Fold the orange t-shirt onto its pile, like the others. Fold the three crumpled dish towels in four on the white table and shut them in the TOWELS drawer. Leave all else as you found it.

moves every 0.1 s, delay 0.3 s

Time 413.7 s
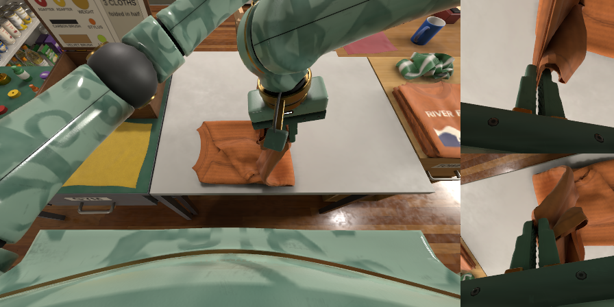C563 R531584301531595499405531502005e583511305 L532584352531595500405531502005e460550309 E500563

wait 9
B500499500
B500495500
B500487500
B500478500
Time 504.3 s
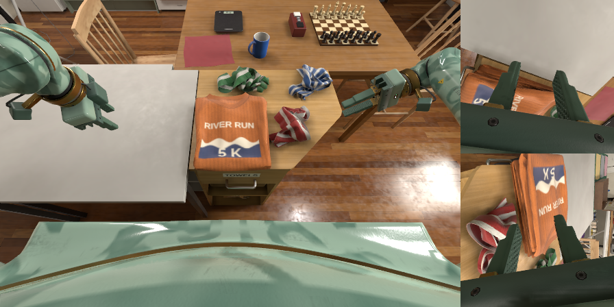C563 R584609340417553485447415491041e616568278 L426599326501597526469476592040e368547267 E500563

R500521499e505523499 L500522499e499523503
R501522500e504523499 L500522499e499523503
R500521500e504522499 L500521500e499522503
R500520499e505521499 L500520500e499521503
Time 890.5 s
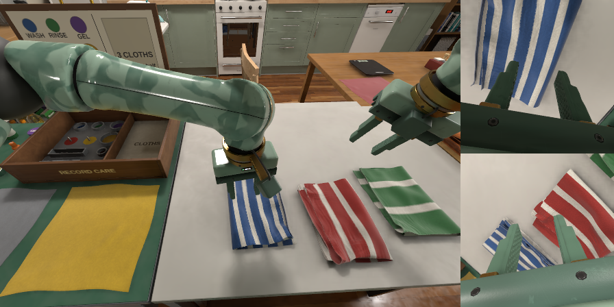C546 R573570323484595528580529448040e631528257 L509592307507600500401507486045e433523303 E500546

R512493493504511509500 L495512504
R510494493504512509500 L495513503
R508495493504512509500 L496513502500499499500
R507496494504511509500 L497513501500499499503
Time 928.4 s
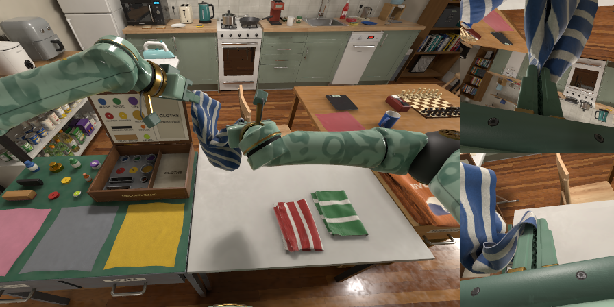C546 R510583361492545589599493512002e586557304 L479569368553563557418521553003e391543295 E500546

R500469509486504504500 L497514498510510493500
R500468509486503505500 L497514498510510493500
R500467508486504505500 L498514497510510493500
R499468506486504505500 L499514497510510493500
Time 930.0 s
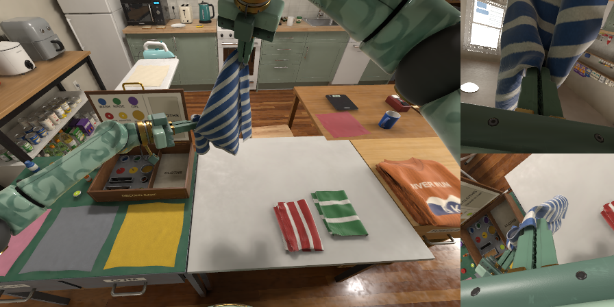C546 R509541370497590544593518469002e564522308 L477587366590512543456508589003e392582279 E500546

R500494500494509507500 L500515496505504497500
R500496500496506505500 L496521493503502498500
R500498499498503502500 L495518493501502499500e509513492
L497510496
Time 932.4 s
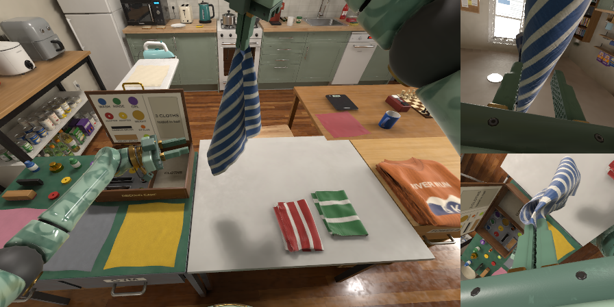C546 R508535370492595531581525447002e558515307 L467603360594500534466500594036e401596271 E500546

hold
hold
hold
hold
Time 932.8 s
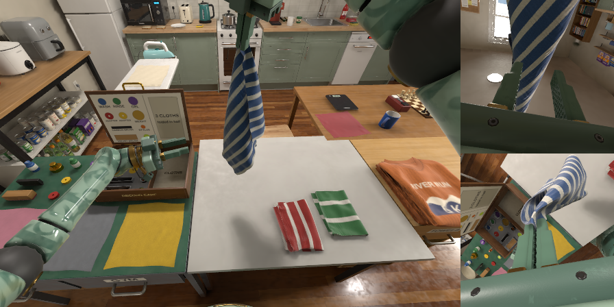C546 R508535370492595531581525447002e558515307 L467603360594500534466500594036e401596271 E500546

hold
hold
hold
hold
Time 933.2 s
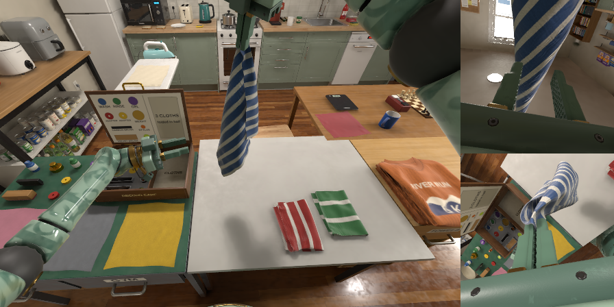C546 R508535370492595531581525447002e558515307 L467603360594500534466500594036e401596271 E500546

hold
hold
hold
hold
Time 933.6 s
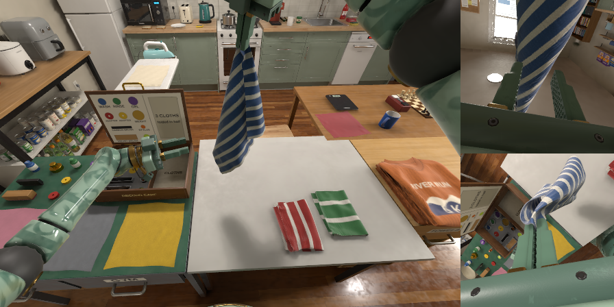C546 R508535370492595531581525447002e558515307 L467603360594500534466500594036e401597271 E500546

hold
hold
hold
hold
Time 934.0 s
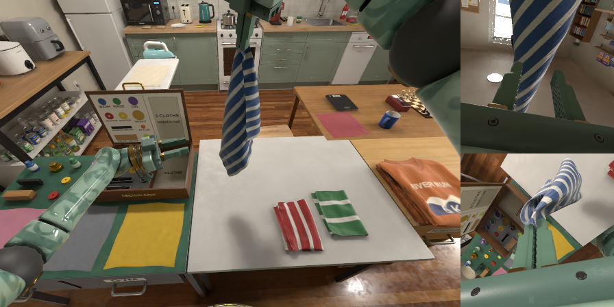C546 R508535370492595531581525447002e558515307 L467603360594500534466500594036e401597271 E500546

hold
hold
hold
hold
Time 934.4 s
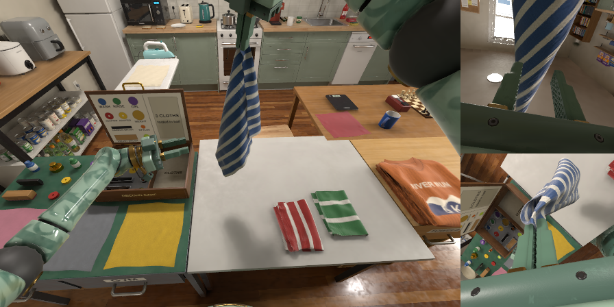C546 R508535370492595531581525447002e558515307 L467603360594500534466500594036e401597271 E500546

hold
hold
hold
hold
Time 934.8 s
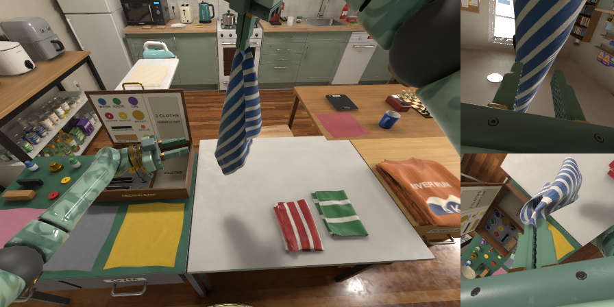C546 R508535370492595531581525447002e558515307 L467603360594500534466500594036e401596271 E500546

hold
hold
hold
hold
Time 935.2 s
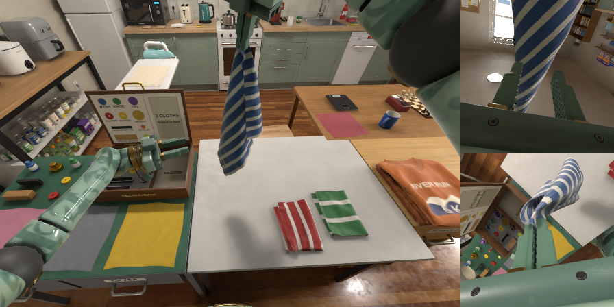C546 R508535370492595531581525447002e558515307 L467603360594500534466500594036e401596271 E500546

hold
hold
hold
hold
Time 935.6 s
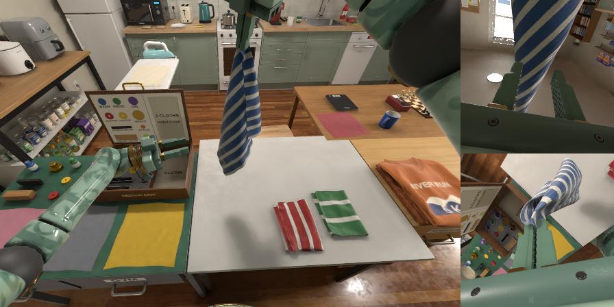C546 R508535370492595531581525447002e558515307 L467603360594500534466500594036e401597271 E500546

hold
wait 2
L507499496500498500500
L516498493500497500500
L524498490500496500500
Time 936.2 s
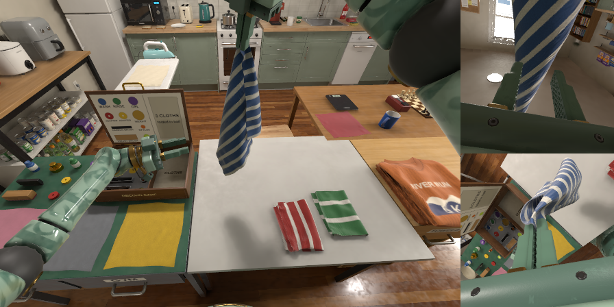C546 R508535370492595531581525447002e558515307 L467603360594500534466500594036e401596271 E500546

L529497489500495500503
L532497489500494500500
L533497491501493500500
L533498493501494500500
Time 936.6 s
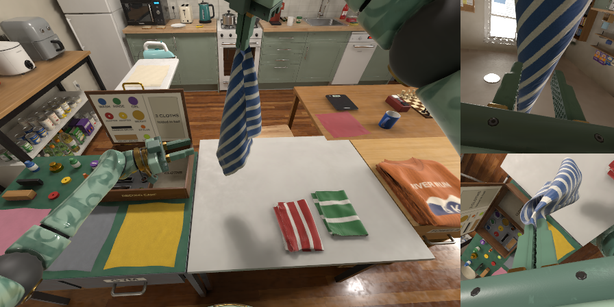C546 R508535370492595531581525447002e558515307 L472602358593500538462500593036e402599268 E500546

L533498495500494500500
L532497497500494500500e507501505
L532497498500495500500e507499509
L532498500500496500500e509498512
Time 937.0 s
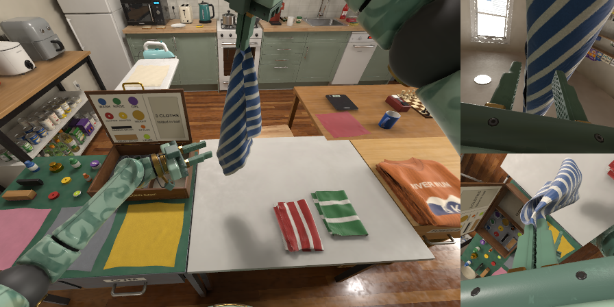C546 R508535370492595531581525447002e558515307 L486601354589500546454500589039e405603265 E500546

L532497501500496500500e509496515
L532498502500496500500e511495517
L531498502500496500500e520503510
L526498502500497500500e526509502
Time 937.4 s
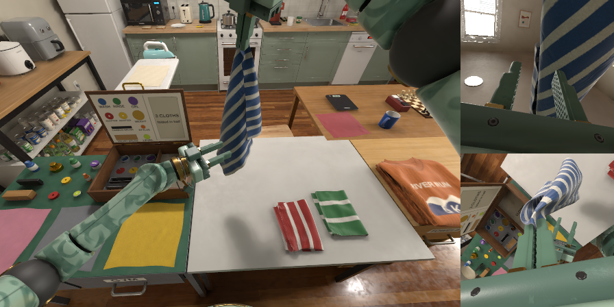C546 R508535370492595531581525447002e558515307 L500600353585500552448500585039e409603268 E500546

L518499503
L507500505
L499500508
L495499509
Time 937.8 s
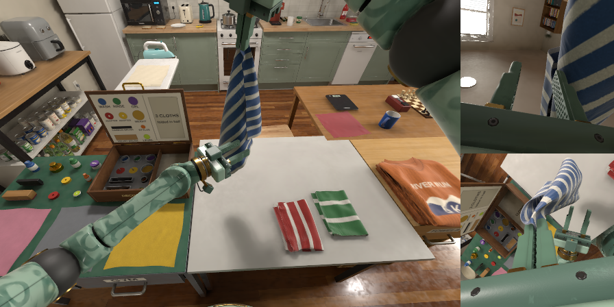C546 R508535370492595531581525447002e558515307 L512599354582500557443500582039e416604272 E500546

L495500509
L496499508500499500500
L496499508
L497499508
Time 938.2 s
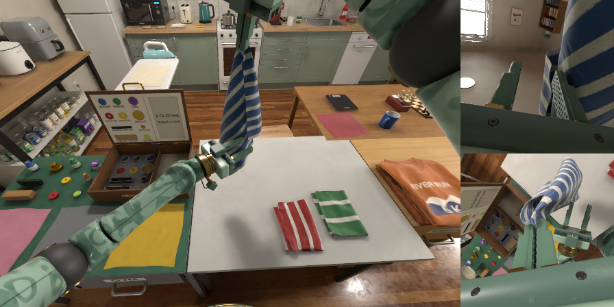C546 R508535370492595531581525447002e558515307 L514599357582500557443500582039e418602275 E500546

L497500507
L497500505e500498503
L498500503e500499502
L499499502e501500501
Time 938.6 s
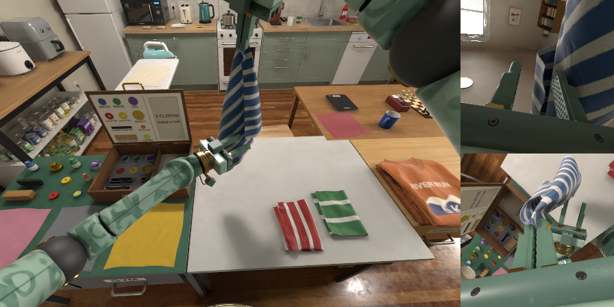C546 R508535370492595531581525447002e558515307 L512599361582500558442500582039e417600277 E500546

Le501500500
hold
hold
hold
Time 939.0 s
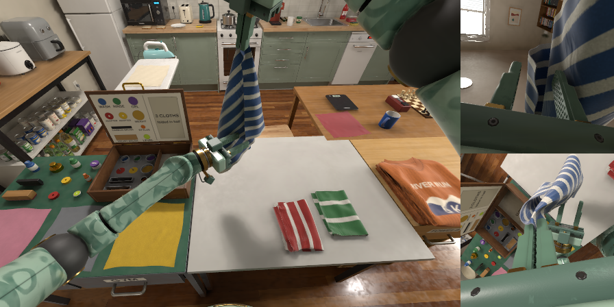C546 R508535370492595531581525447002e558515307 L512599363582500558442500582039e417600278 E500546

hold
hold
hold
hold
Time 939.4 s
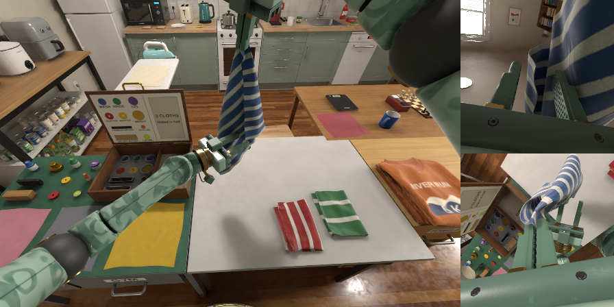C546 R508535370492595531581525447002e558515307 L511599363582500558442500582039e418600278 E500546

hold
hold
hold
hold
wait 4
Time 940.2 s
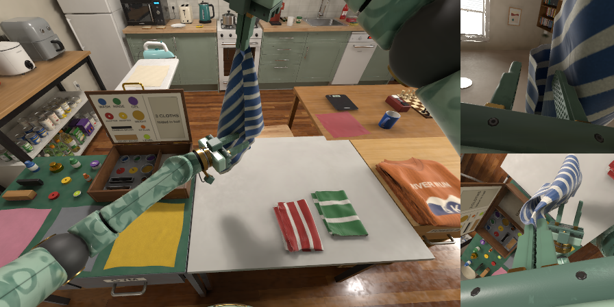C546 R508535370492595531581525447002e558515307 L511599363582500558442500582039e417600278 E500546

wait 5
L502500500
L504499502
L506498503
L508498504
L508498504
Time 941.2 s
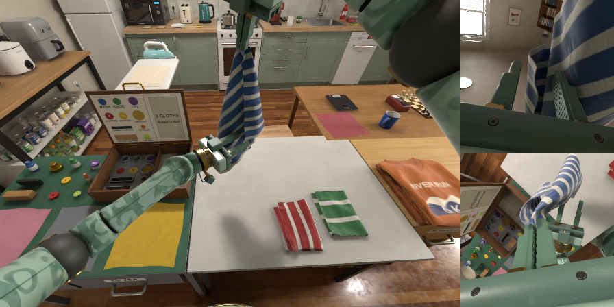C546 R508535370492595531581525447002e558515307 L512599363582500558442500582039e418600278 E500546

L508499504
L506499503
L504499502
hold
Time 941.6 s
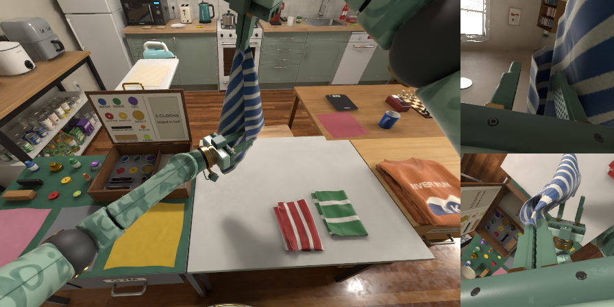C546 R508535370492595531581525447002e558515307 L515599365582500558442500582039e421600280 E500546

hold
L500499500500500500492
hold
hold
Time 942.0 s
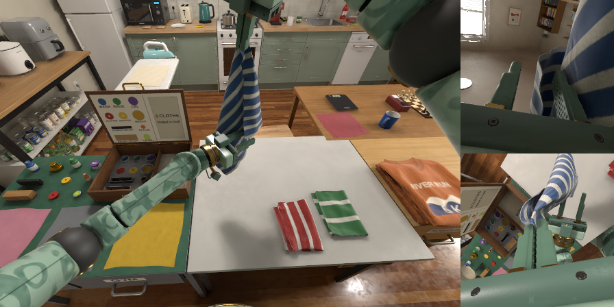C546 R508535370492595531581525447002e558515307 L517599366582500558442500582039e423599281 E500546

hold
L500500499501500500492
hold
hold
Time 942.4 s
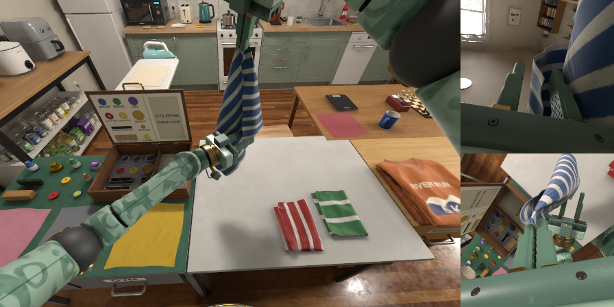C546 R508535370492595531581525447002e558515307 L517599366582500558442501582031e423599281 E500546

hold
L500499500500500500493
hold
hold
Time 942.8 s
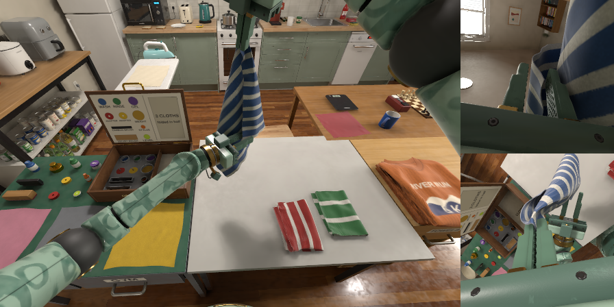C546 R508535370492595531581525447002e558515307 L517599366582500558442500582023e423600281 E500546

hold
L500500499500500500485
hold
hold
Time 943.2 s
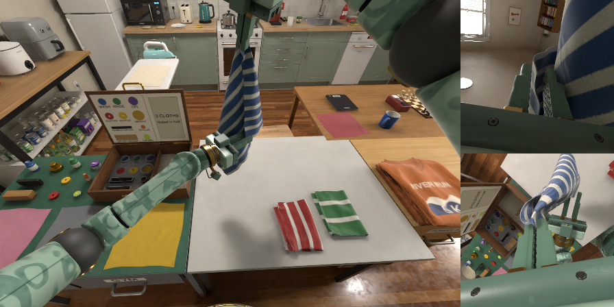C546 R508535370492595531581525447002e558515307 L517599366582500558442500582016e423600281 E500546

hold
hold
hold
hold
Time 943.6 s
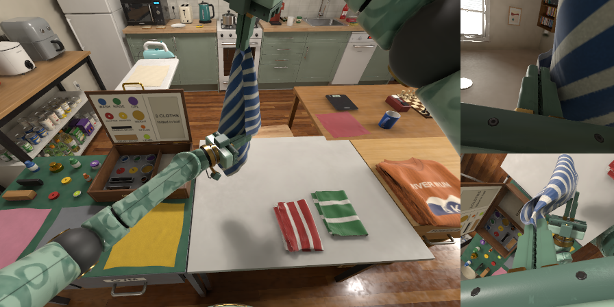C546 R508535370492595531581525447002e558515307 L517599366582500558442500582002e423600281 E500546

hold
hold
hold
hold
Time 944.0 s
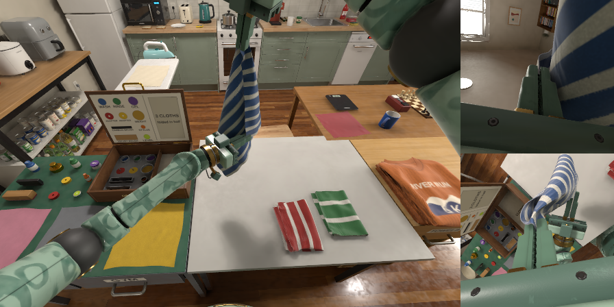C546 R508535370492595531581525447002e558515307 L517599366582500558442500582002e423600281 E500546

hold
hold
hold
hold
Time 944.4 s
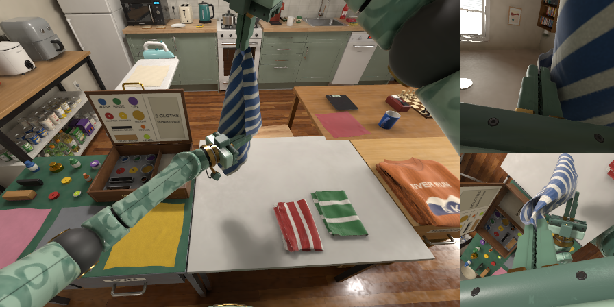C546 R508535370492595531581525447002e558515307 L517599366582500558442500582002e423600281 E500546

R503499499500502502500 L495499500500500504500e489492506
R507499499500504504500 L490498500500500508500
R512500499500506506500 L484496500500500511500
R515500499501507508500 L481495500500499513500
R515499499501507509500 L479494500501498515500
R515500499501507508500 L479494501501498516500
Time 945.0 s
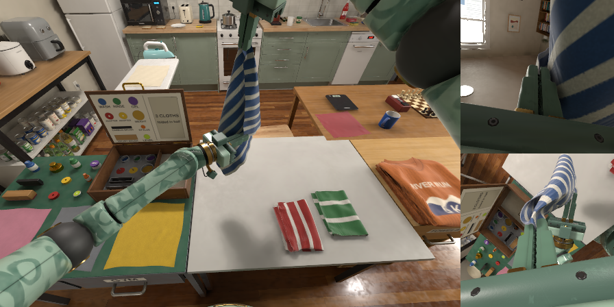C546 R510535370489594532578528444002e560516307 L514598366582506557443495582002e419597283 E500546

R514501500501508508500 L479493501501499516500
R514501500501508508500 L479493501501499515500
R514501499501508508500 L480491501500499515500
R514502499501507508500 L480491501500499515500
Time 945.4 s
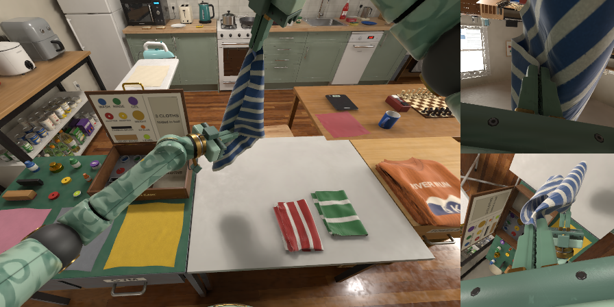C546 R516536370482592535568538437002e571519307 L505596366577522559444482581002e414596282 E500546

R513504499501507508500 L480489501501499516500
R513506499501507508500 L481489500501499515500
R512506499501508508500 L481488500501499515500
R512507500501508508500 L482487500501499515500
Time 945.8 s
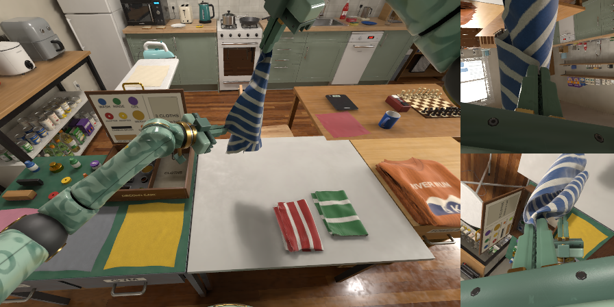C546 R522537370475589539555546431002e580523306 L496593367570538560448469580002e409590284 E500546

R511507500501508508500 L483486501501499516500
R510508499501507508500 L484486501500499516500
R509509499501507508500 L485485500500499515500
R509510499501507509500 L485484500501499515500
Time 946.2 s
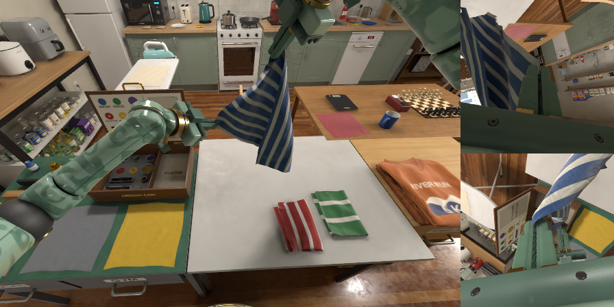C546 R527540370470585544542553426002e589528304 L489588367559551562455457578002e404583288 E500546

R509511499501508509500 L486483500501499516500
R508512499501508508500 L487482500501499516500
R507512500501508508500 L488481501500498515500
R505512500501507508500 L488481501500498515500
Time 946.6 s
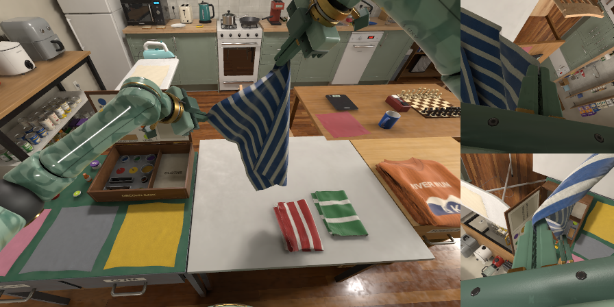C546 R531544369464580549527558423002e597534301 L482582368546562563465447577002e402574293 E500546

R504513499502507508500 L489481500501499516500
R503514499502508508500 L490481500501499515500
R503513499501508508500 L491480500501499515500
R503513499501507508500 L491480501500499515500
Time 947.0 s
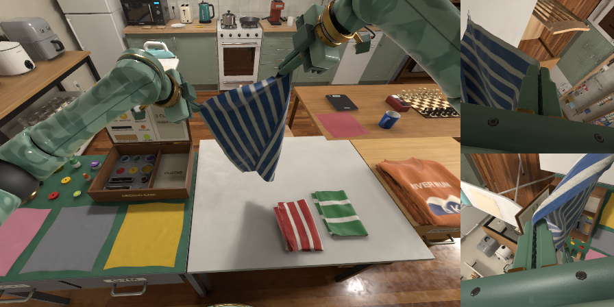C546 R533550369461575554511562422002e602540298 L477574368529570565477439576002e403565298 E500546

R502514499501507508500 L492480500500499516500
R502515499501508508500 L493479500501499515500
R501512499501506507500 L495483500501499512500
R500508499501504504500 L496488500501499508500
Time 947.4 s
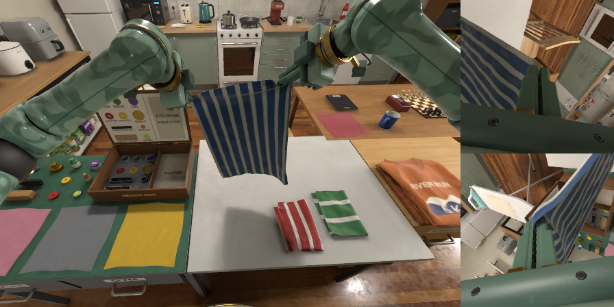C546 R535556369459569560495564423002e607547295 L473566369513574566490435575002e406555303 E500546

R500504500500502502500 L497494500500499504500
L498498500500500502500
hold
L500499499
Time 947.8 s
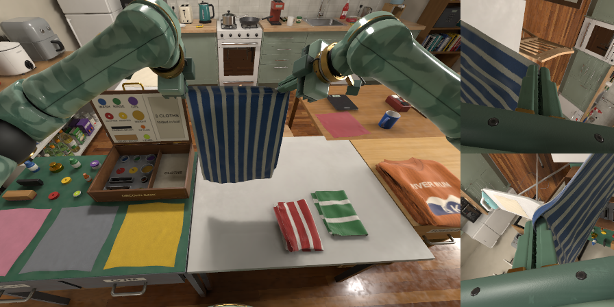C546 R534560369458564564484564425002e609552292 L472560369500574567499433574002e410547305 E500546

hold
hold
hold
hold
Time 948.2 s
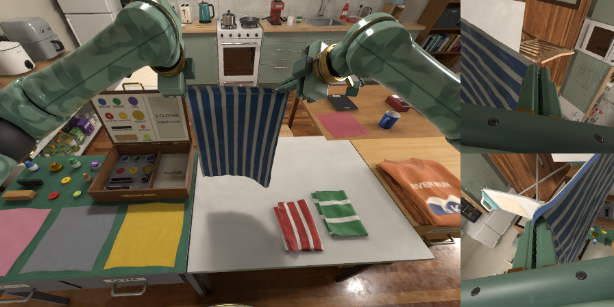C546 R535560369458564564483564425002e609552292 L471560369500574567500433574002e410547306 E500546

hold
hold
hold
hold
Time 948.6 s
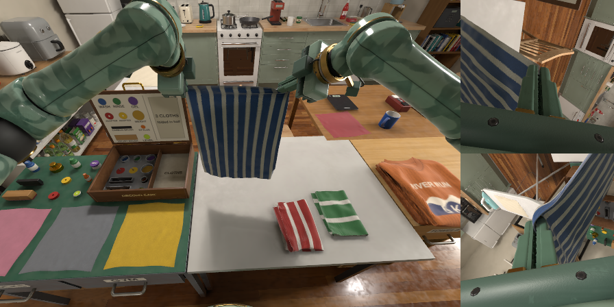C546 R535560369458564564484564425002e609552292 L472560369500574567500433574002e410547306 E500546

hold
hold
hold
hold
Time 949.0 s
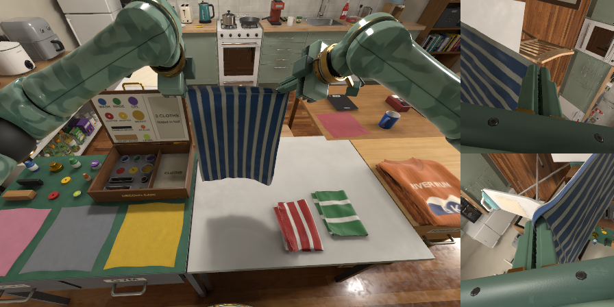C546 R535560369458564564484564425002e609552292 L472560369500574567500433574002e410547306 E500546

hold
hold
hold
hold
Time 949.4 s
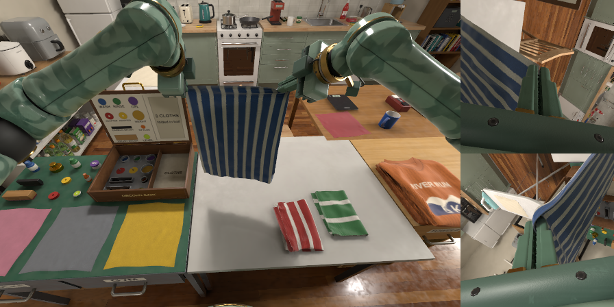C546 R535560369458564564484564425002e609552292 L471560369500574567500433574002e410547306 E500546

hold
hold
hold
hold
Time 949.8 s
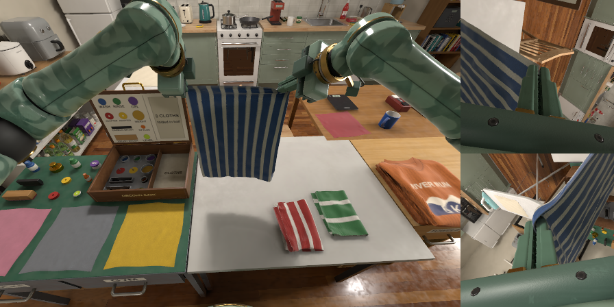C546 R535560369458564564484564425002e609552292 L471560369500574567500433574002e410547306 E500546

hold
hold
hold
hold
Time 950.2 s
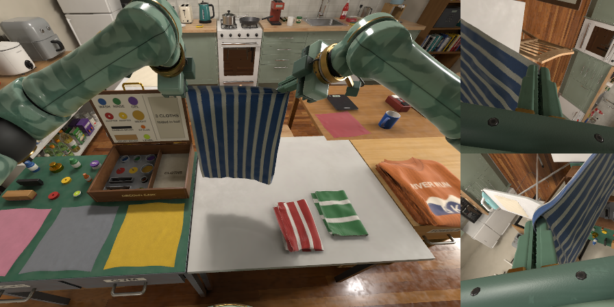C546 R535560369458564564484564425002e609552292 L471560369500574567500433574002e410547306 E500546

hold
hold
hold
hold
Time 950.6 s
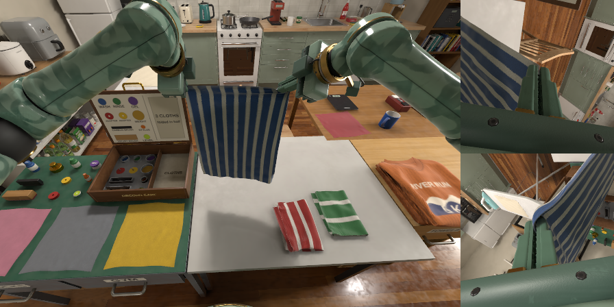C546 R535560369458564564484564425002e609552292 L471560369500574567500433574002e410547306 E500546

hold
hold
hold
hold
